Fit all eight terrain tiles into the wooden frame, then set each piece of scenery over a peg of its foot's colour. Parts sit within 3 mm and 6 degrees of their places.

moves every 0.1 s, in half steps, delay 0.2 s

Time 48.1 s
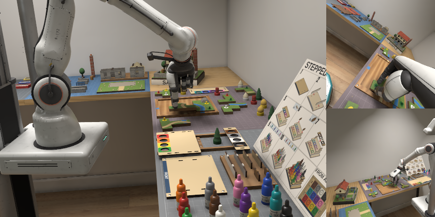C518 R508604593496600499494501600002t521549677i523581678m509563592r486560582l469559574e433485539

R499510498
R498510496
R499506498
R499504498
R501502497
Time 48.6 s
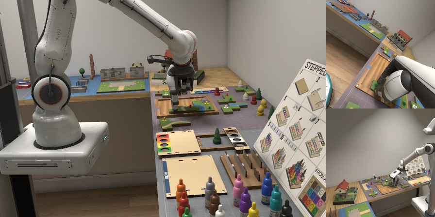C518 R508607593496600499495500600002t521549677i523581678m509563592r486560582l469559574e434486540

R501502497
hold
hold
hold
Rt501508498i501494498
Rt501504499i501498499m500500503r500499503l501499502
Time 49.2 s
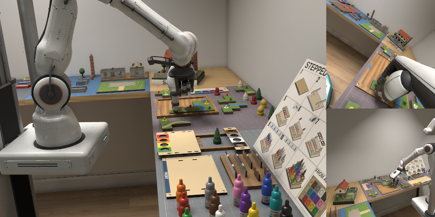C518 R508608593496600499495500600002t521549677i523581678m509563592r486560582l469559574e435486540

Rt500500499i499503499m500498510r500499506l501497507
Rt500497500i499506500m500499507r501496507l500498505
Ri499506500r500498508
Rm500500503r500499506l500500502
Ri499501500m499500503r500500503l501500502
Rm499500503r500501502l501500502
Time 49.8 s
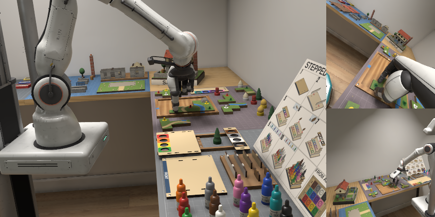C518 R509608593496600499495500600006t521547677i522586678m509562600r486556591l469556580e435486540

Rm500500503l501500503
Rm500500503
hold
R499488498
R502464499
R515450509499512498500
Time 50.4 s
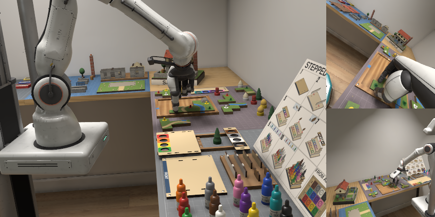C518 R509608593496600499495500600007t521546677i522587678m509562605r486557594l470556584e435486540

R543466532499534498500
R569486552500554500500
R583496559500564500500
R580498558500562496500
R572498553500556494500
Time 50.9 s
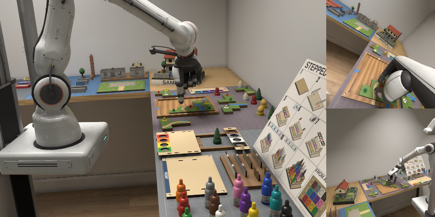C518 R515601598496600499513501599007t521546677i522587678m509562605r486557594l470556584e433485540

R562498546500550494500
R556498542501546493500
R550498538502540495500
R544496534500534496500
R543498530500532496500
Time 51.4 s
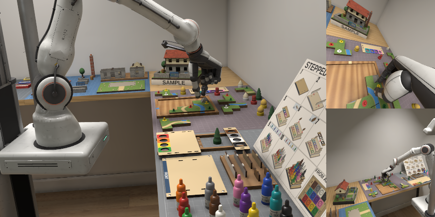C518 R537601613496600500565503576007t521546677i522587678m509562605r486557594l470556584e439488547

R543498532500534496500
R541498531498534496500
R542498533498532496500
R542500533498532496500
R549500534498538496500
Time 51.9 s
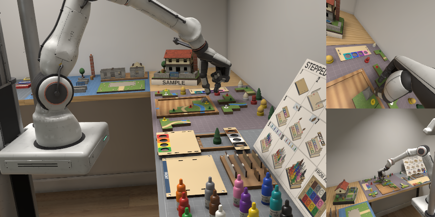C518 R548601622496600501584502554007t521546677i522587678m509562605r486557594l470556584e445492553

R558498541498544496500
R558504541498544494500
R545524531498534494500i501500500
R527542517498522496500
R511542506
